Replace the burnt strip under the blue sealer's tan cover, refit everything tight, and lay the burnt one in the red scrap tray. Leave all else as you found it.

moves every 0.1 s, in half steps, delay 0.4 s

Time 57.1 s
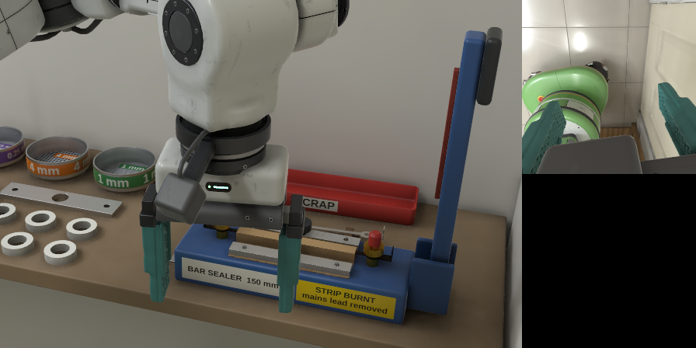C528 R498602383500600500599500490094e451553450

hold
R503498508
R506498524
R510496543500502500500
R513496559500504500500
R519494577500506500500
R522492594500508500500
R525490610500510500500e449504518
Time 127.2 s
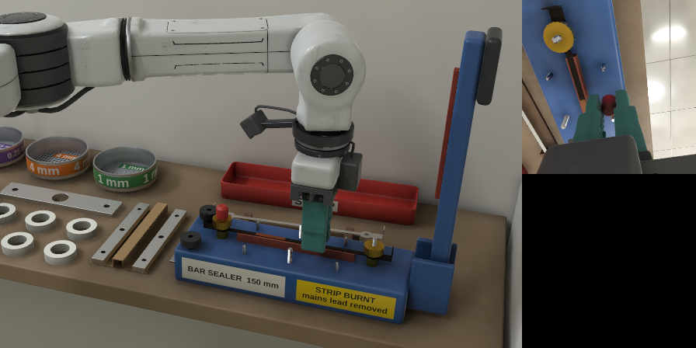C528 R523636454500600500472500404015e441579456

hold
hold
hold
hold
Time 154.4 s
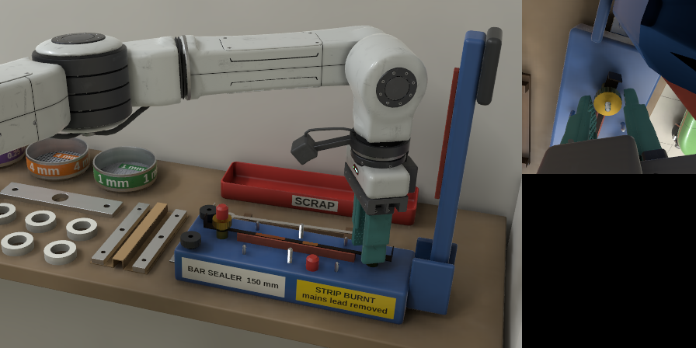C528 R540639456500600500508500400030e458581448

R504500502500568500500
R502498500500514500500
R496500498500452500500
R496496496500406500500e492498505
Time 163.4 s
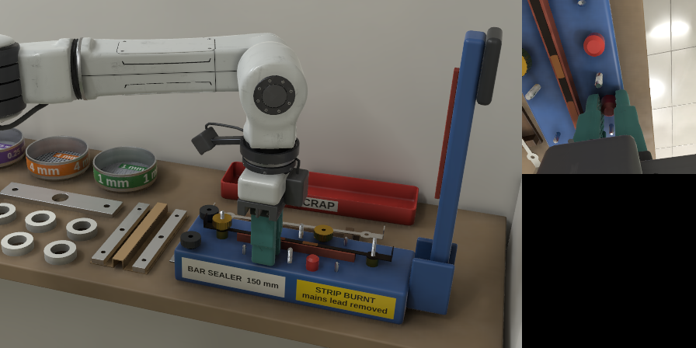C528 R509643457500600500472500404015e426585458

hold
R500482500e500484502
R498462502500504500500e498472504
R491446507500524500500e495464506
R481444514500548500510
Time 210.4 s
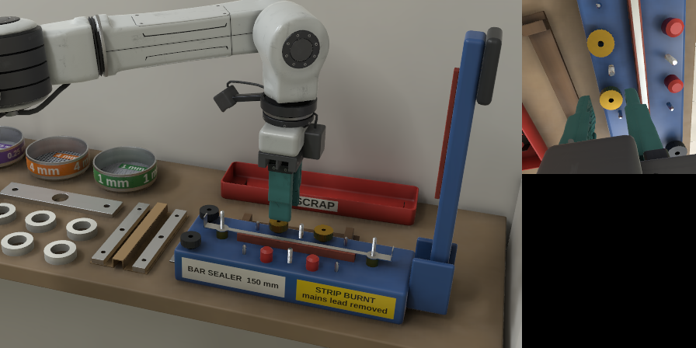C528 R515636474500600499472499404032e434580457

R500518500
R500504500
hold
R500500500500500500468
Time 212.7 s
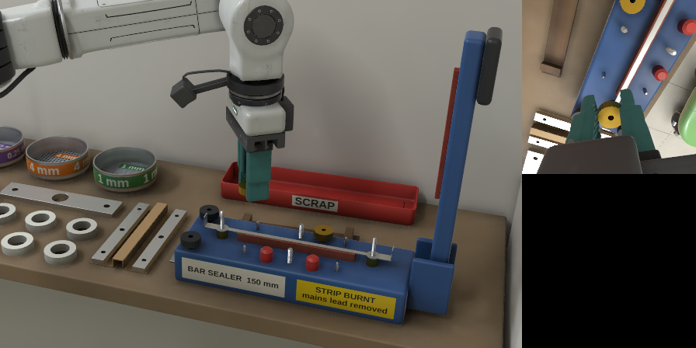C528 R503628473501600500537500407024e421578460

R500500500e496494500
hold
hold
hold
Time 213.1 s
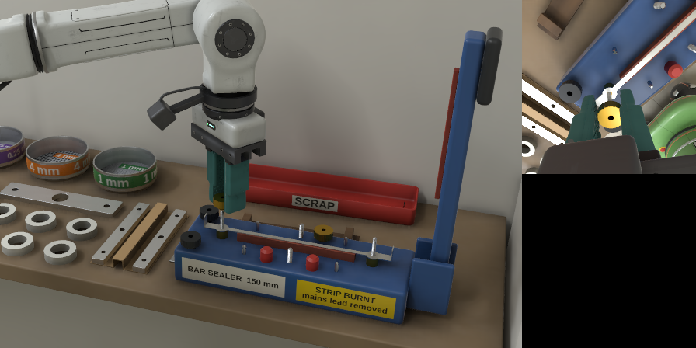C528 R496632471500600499561500421024e415582460

hold
R500502498
R500504498
R500508500502502500500
R500508500
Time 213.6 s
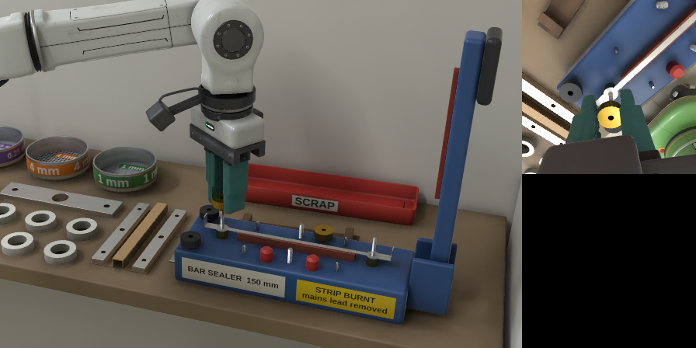C528 R496632472500600500562500421024e414581460

R500510500500500500500
R500510500
R502510500
R502510498
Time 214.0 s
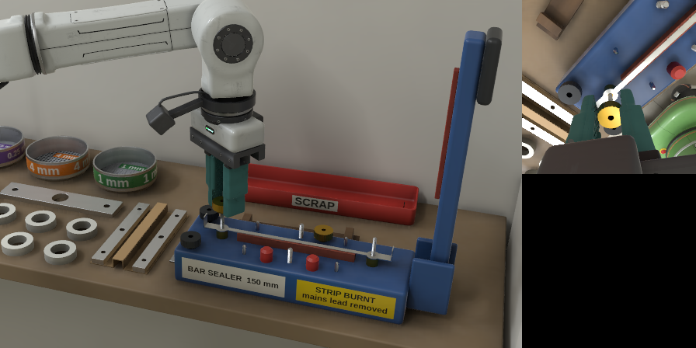C528 R496634471500600500561500421024e414581460

R500510498
R498510500
R500510500
R500510500
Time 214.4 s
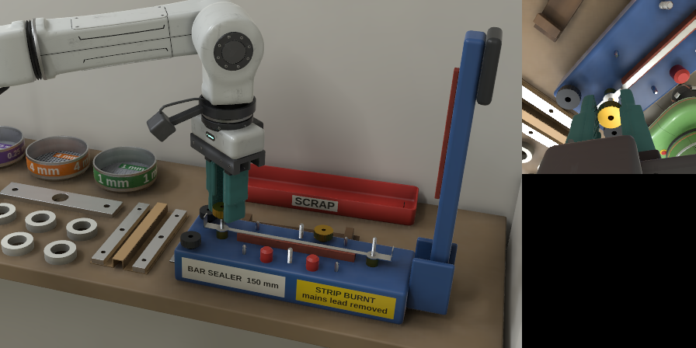C528 R496636472500600500561500421024e414583460

R500508500
R500506500
hold
hold
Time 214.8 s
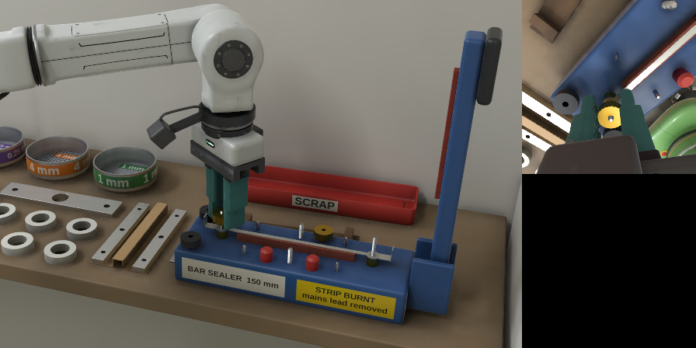C528 R496638471500600500561500421024e414584460

R502502498500548500504
R501502494500598500500e498488502
R501502492500620500500
R499502492500620500500
R499502492500620500500e498488502
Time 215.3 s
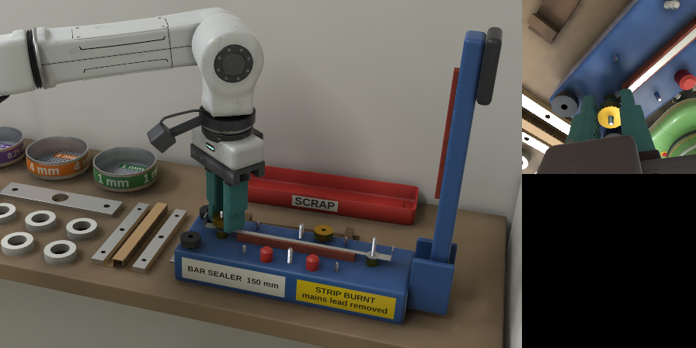C528 R496639471500600500561500421024e414585460

R497502492500620500500e496486502
R496502494500622500500e492492501
R496502494500612500510
R496502496500570500506
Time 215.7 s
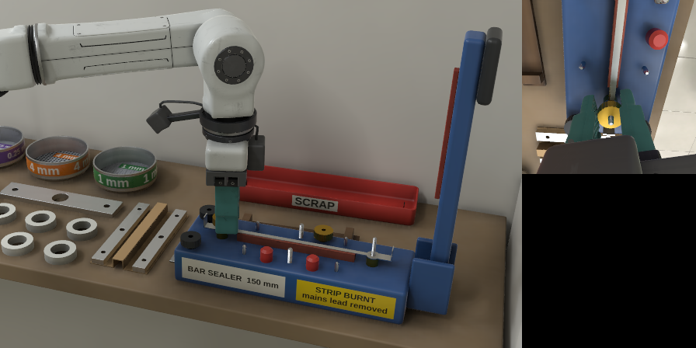C528 R496639470500600500488500401024e414583460

R498500500500516500500
R502498502500454500500e500500500
R504498504500406500500
R504498506500384500500e506504499
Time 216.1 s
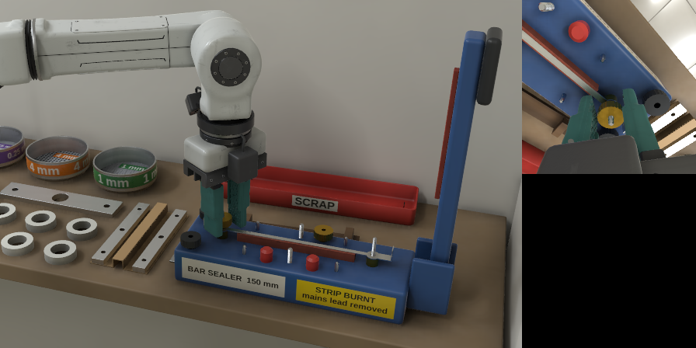C528 R495639469500600500417500444033e413581460

R504498506500382500500
R502498506500382500500
R501498506500382500500e504506500
R499498506500380500500
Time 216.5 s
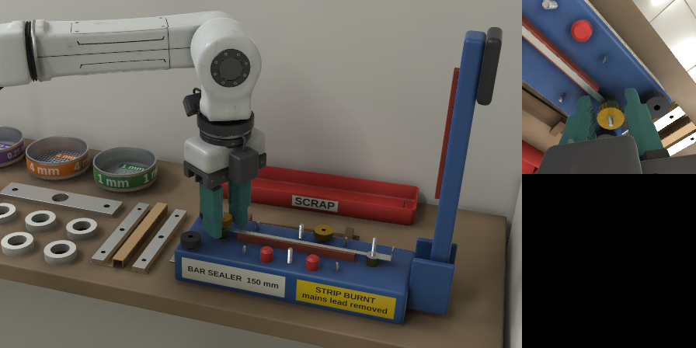C528 R496639469500600500432500426030e414582460

R499498506500390500489
R498500504500432500500
R500498500500486500500
R500498496500546500500e500486502
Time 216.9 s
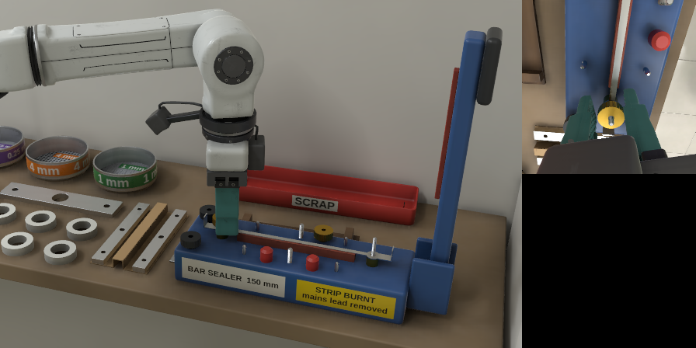C528 R496639471500600500512500401030e414583460

R501500494500592500500
R501500494500614500500
R501500492500618500500e500488502
R499500492500620500500e498486502
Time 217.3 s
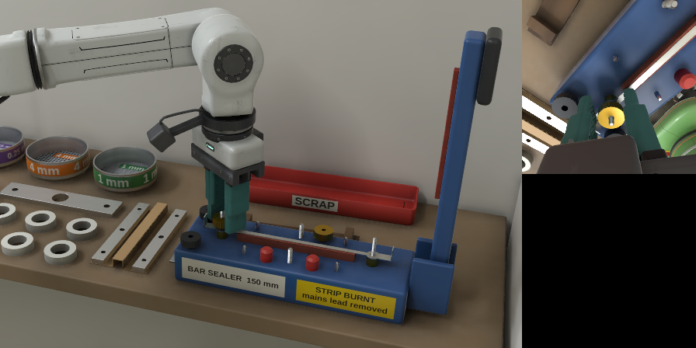C528 R496639471500600500558500419030e414585460

R497500492500620500500e492492501
R496500494500618500500e494494501
R496500494500610500510
R496500496500568500506
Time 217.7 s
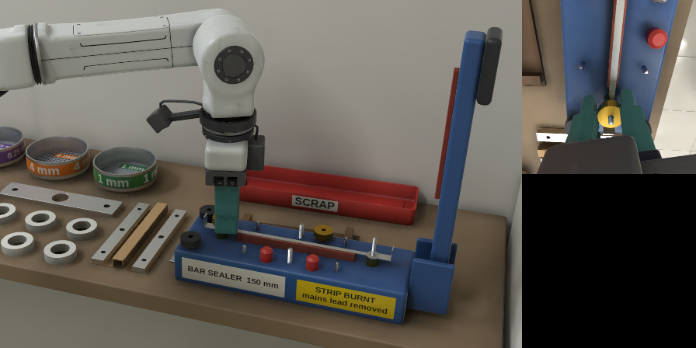C528 R496639470500600500487500401024e414582460

R500500498500516500500
R502500502500454500500e500500500
R504498504500406500500
R504498506500384500500e506504499
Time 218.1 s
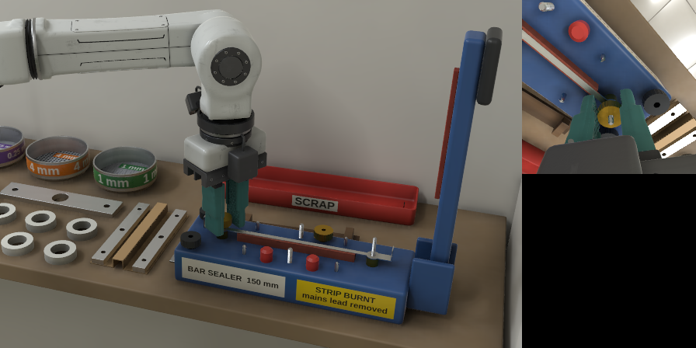C528 R495639469500600500417500445024e413581460

R504500506500382500500
R501500506500382500500
R501498506500382500500e498510498
R499498508500380500500
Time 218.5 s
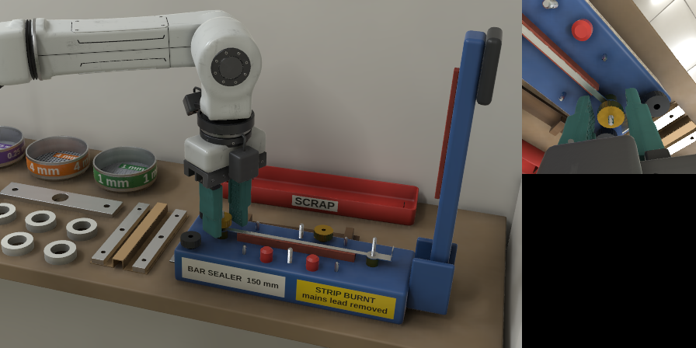C528 R496639469500600500432500426030e414581460

R499500506500390500489e498508498
R498500502500432500500
R500498500500484500500
R502500498500546500500
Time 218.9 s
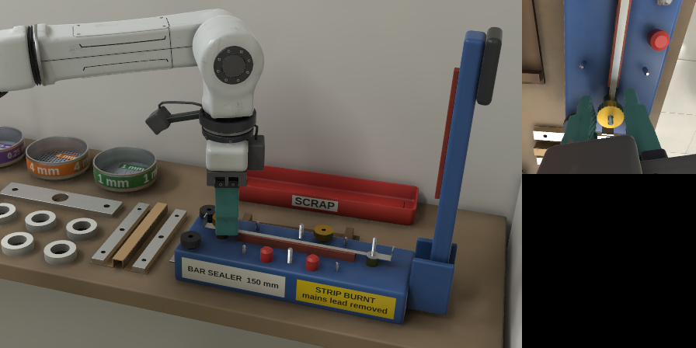C528 R496639471500600500512500401030e414583460

R501500494500594500500e500490502
R501500494500616500500
R499500492500618500500e498488502
R497500492500618500500e498486502
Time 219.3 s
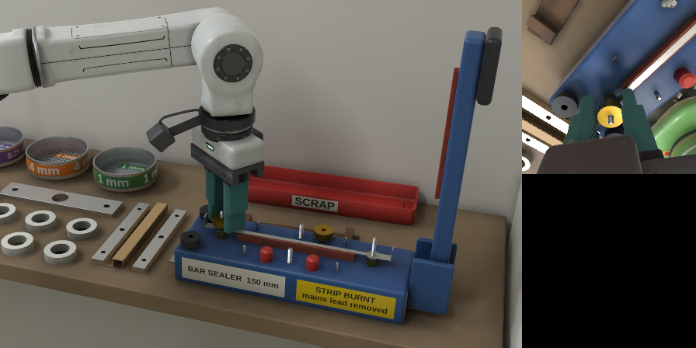C528 R496639471500600500558500419024e414584460

R497500492500618500500e492492501
R496500494500618500500e492492501
R496500494500612500500
R496500496500572500500
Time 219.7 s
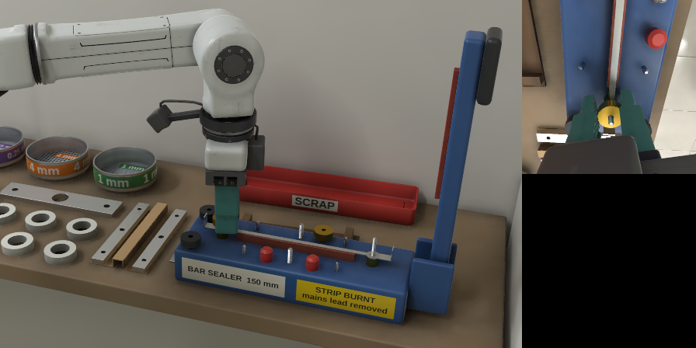C528 R496639470500600500486500401023e414582460

hold
hold
hold
R500500500500498500510
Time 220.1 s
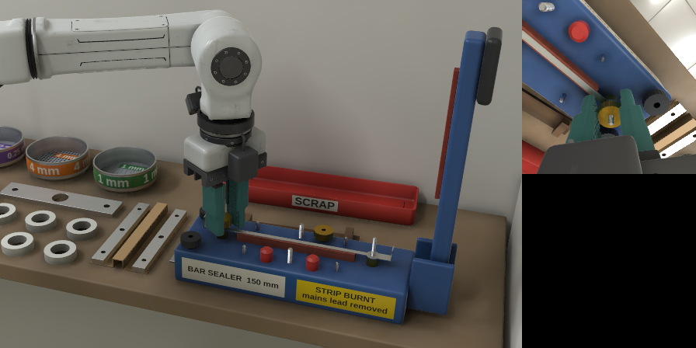C528 R495639469500600500417500445023e413581460

R500500500500488500507
R502500502500446500500
R504500504500406500500e504504500
R504500504500386500500
R502498506500382500500e504504500
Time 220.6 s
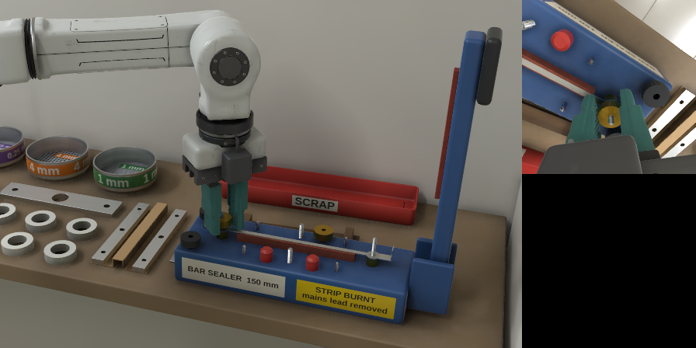C528 R495639469500600500411500455023e413581460

R502498506500380500500
R501498506500380500500
R499500506500382500500e498510498
R497500506500390500489
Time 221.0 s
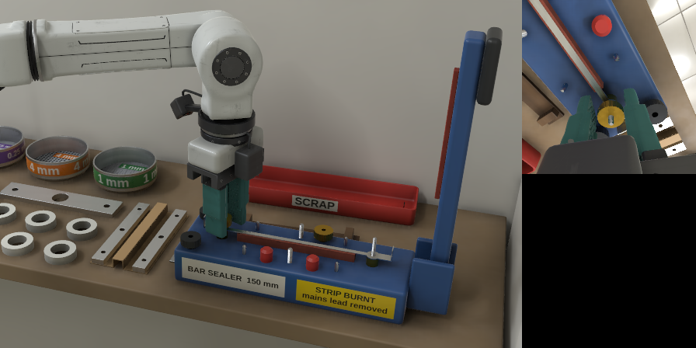C528 R496639470500600500449500414030e414582460

R498498504500432500500
R500498500500486500500
R502498498500548500500e502490502
R503500494500592500500
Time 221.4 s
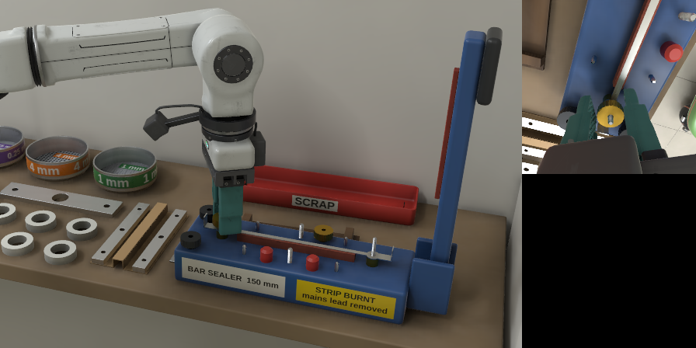C528 R496639471500600500534500406030e414584460

R501500494502614500500
R501500492502620500500e500486502
R499500492500618500500e498484502
R497500492500618500500e498488502
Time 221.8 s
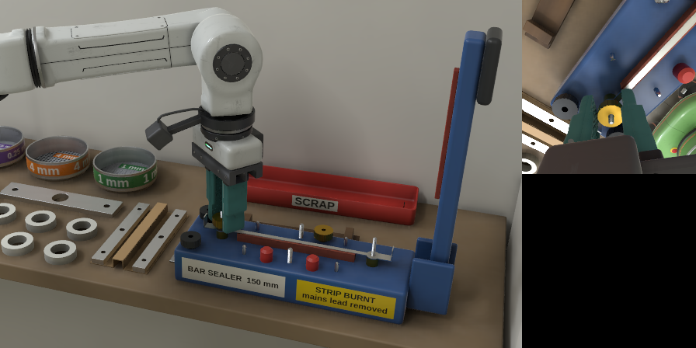C528 R496639471500600500547500412024e414584460

R496500494500618500500e492494501
R496500494500610500510
R496500496500568500506
R498500498500516500500
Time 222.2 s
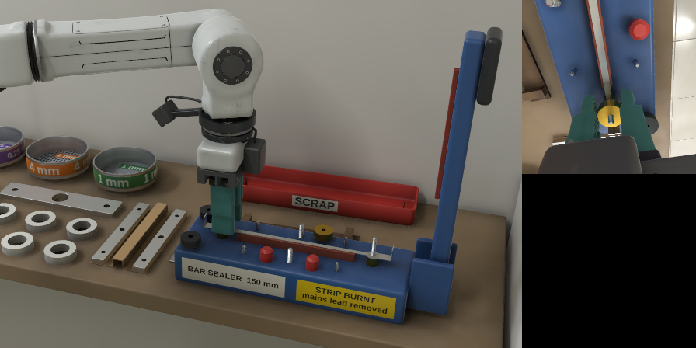C528 R496639470500600500466500406024e414582460

R502500500500454500500e502500500
R504500504500406500500
R504498506500386500500e506506499
R502498506500382500500
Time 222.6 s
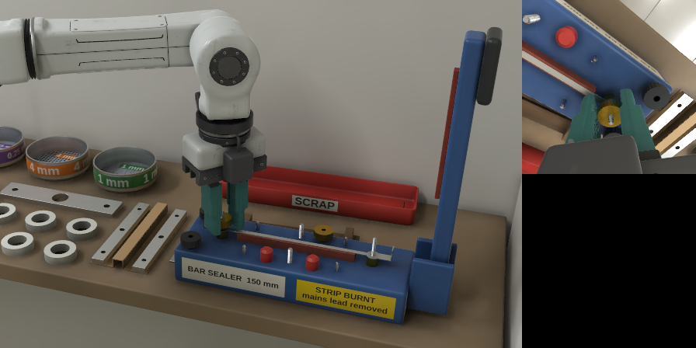C528 R495639469500600500412500452024e413581460

R502498506500382500500e506504499
R501500506500380500500
R499498506500380500500
R499500506500390500489e498510498
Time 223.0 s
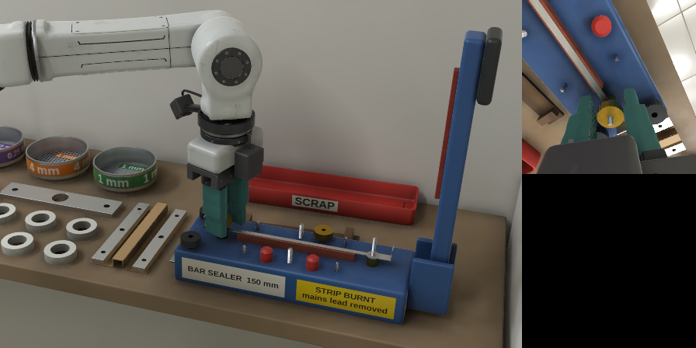C528 R496639469500600500450500414030e414582460

R498500504500432500500
R500498500500486500500
R502498496500546500500
R501500494500592500500e500488502
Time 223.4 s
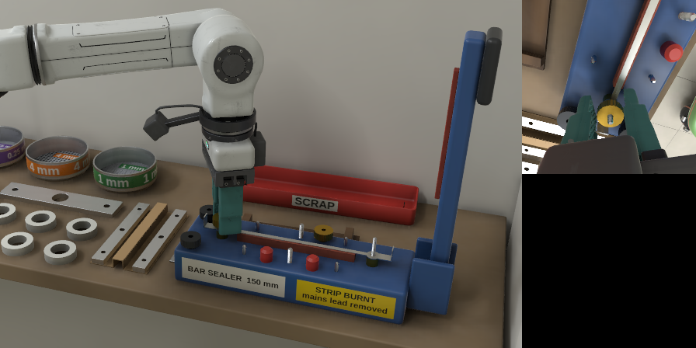C528 R496639471500600500534500406030e414584460

R501500492500616500500
R499500492500620500500
R497500492500618500500e494494501
R497500492500618500500e498486502
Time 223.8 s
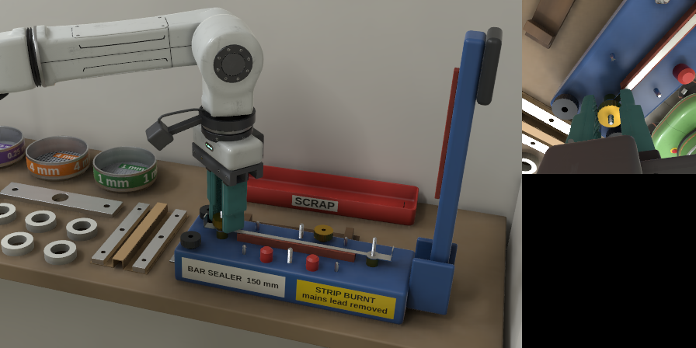C528 R496639471500600500548500412023e414584460

R495500492500618500500e496486502
R496500494500612500500
R496500496500572500500
hold
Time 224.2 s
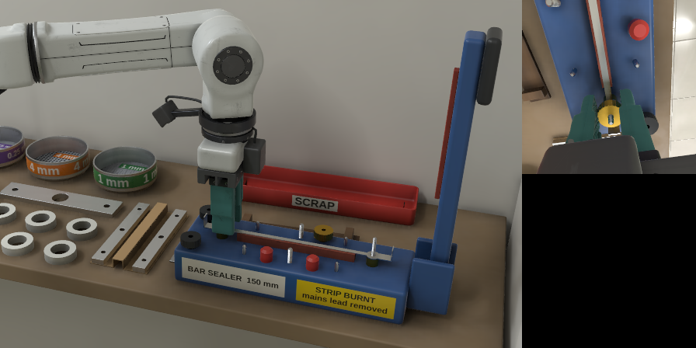C528 R496639470500600500465500406023e414582460

hold
hold
R500500498500498500510
R500500498500488500507
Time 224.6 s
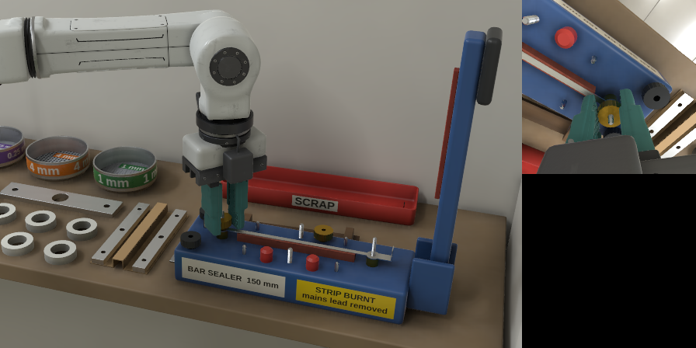C528 R495639469500600500411500453023e413580460

R502500500500446500500
R504500502500404500500e506502499
R504498506500384500500
R502498506500382500500
R501500506500382500500e500512498
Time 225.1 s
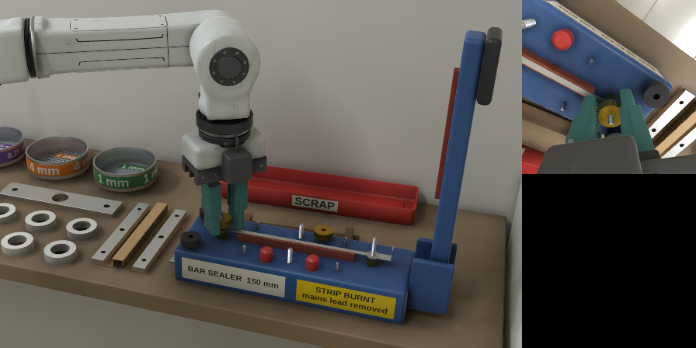C528 R495639469500600500412500453023e413580460

R501500506500382500500
R499498508500380500500e502504500
R499500506500390500489
R498498504500432500500
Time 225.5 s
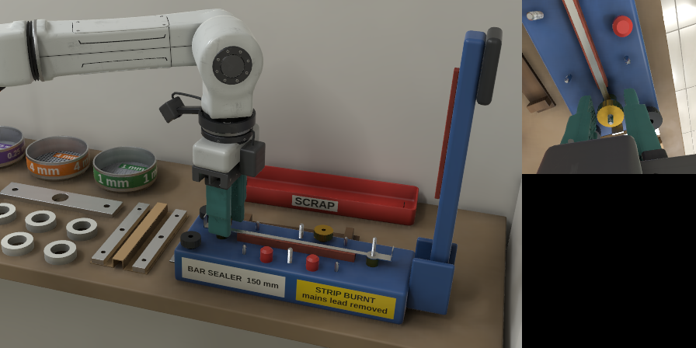C528 R496639470500600500469500405030e414582460

R500500500500484500500
R502500496500546500500
R501500494500594500500e502488502
R501500492500616500500
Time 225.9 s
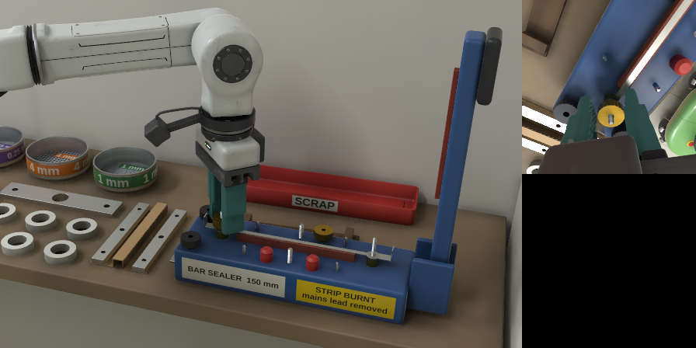C528 R496639471500600500551500414030e414584460

R499500492500618500500
R497500492500618500500e498488502
R497500492500618500500
R495500492500620500500
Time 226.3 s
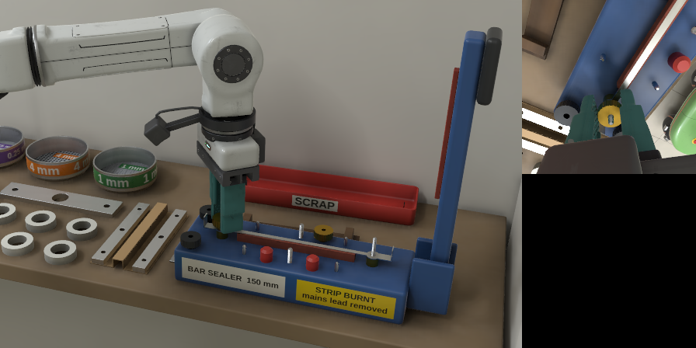C528 R496639471500600500529500404024e414583460

R494500495500612500510e492492501
R496500496500568500506
R498500498500514500500
R502500500500452500500
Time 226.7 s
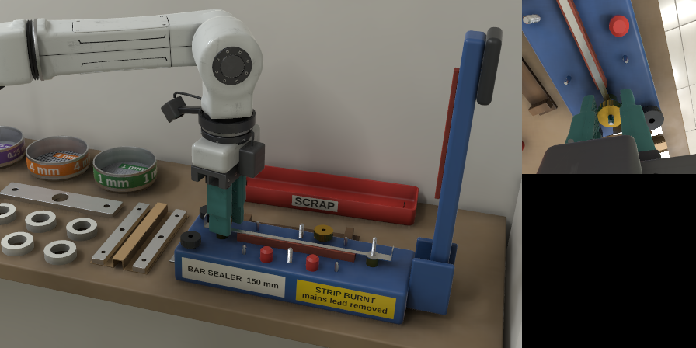C528 R496639469500600500446500416024e414581460

R504498504500406500500
R504498506500386500500e506504499
R502498506500382500500
R501498506500382500500
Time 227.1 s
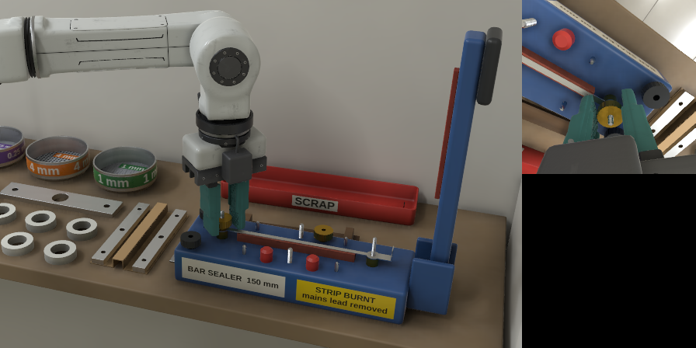C528 R495639469500600500412500452031e413580460

R501500506500382500500e500512498
R501500506500380500500
R499500506500390500489e502504500
R498500504500432500500
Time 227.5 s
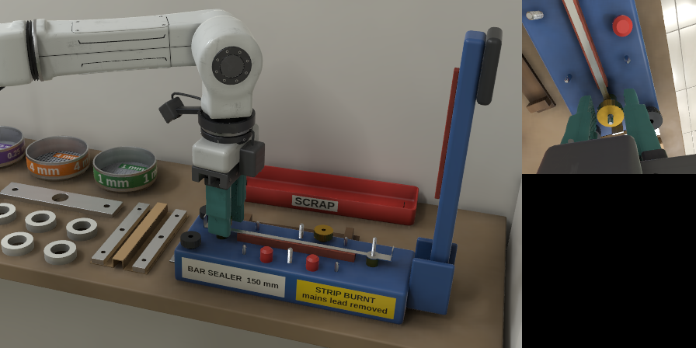C528 R496639470500600500469500405030e414582460

R498498500500484500500
R500500496500546500500
R501500494500594500500
R501500492500616502500e504486502
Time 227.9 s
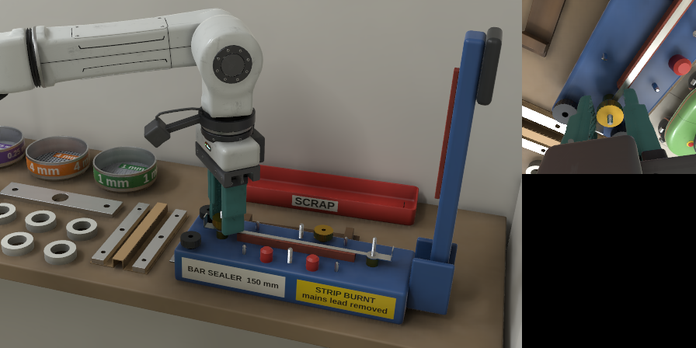C528 R496639471500600500551500414030e414584460

R499500492500620502500e500484502
R497500492500620500500e498486502
R495500492500618500500
R495500492500618500500
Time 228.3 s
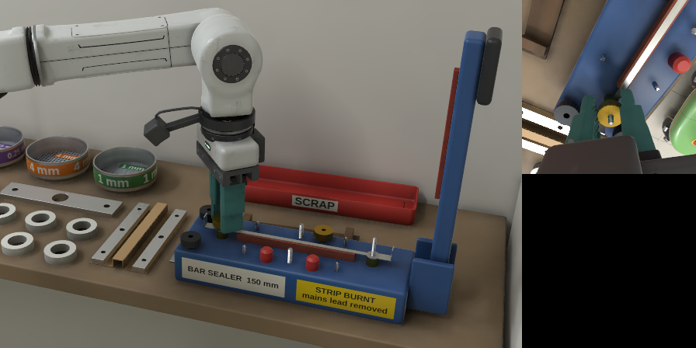C528 R496639471500600500530500405024e414584460

R494500495500610500500e492494501
R496500496500570500500
R498500498500528500500
hold
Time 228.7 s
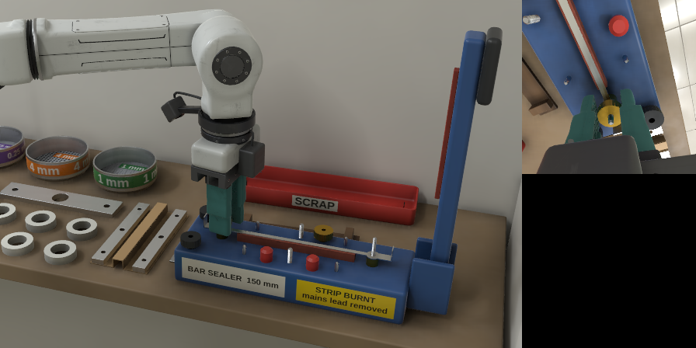C528 R496639469500600500446500416024e414581460

hold
R498500498500496500510
R500500498500486500506
R502500500500448500500
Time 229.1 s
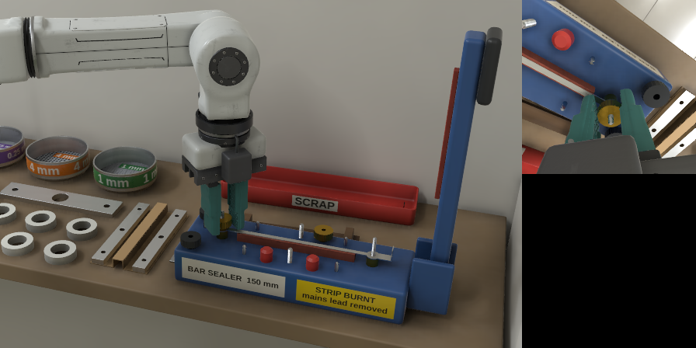C528 R495639469500600500411500455024e413580460

R502500502500406500500e506506499
R502500504500384500500
R502498506500380500500e506504499
R502498506500382500500
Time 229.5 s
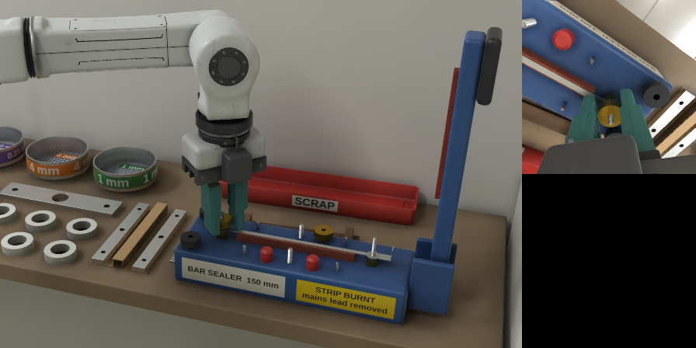C528 R495639469500600500412500452024e413580460

R502498506500382500500
R501500506500382500500e498510498
R499500506500390500489
R496500504500432500500
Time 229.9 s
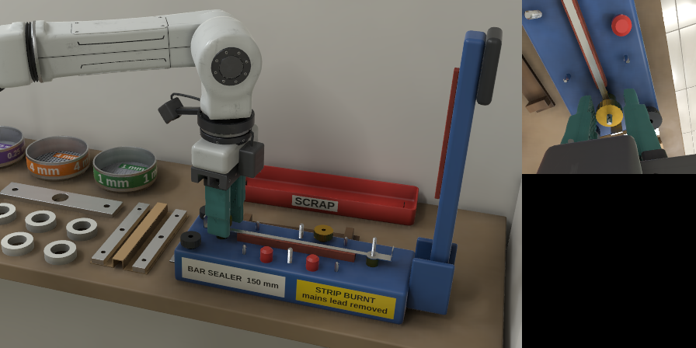C528 R496639470500600500470500405030e414582460

R498500500500484500500
R502498498500546500500
R504498496500592500500e500486502
R501498494500614500500
